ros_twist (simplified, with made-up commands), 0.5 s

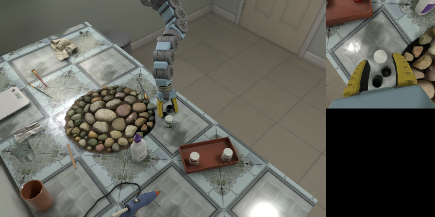R 227 351 82, 12 35 -93, 95 -32 0, 60. Base. Camera 761 986 1085, -40 -51 -76, -79 61 1

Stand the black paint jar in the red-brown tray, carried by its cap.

twist: {linear: {x: 0.007, y: 0.022, z: -0.056}, angular: {x: 0.00, y: 0.00, z: 0.00}}
gripper: {position: 0.059}
cmd_vel: {linear: {x: 0.000, y: 0.000}, angular: {z: 0.000}}
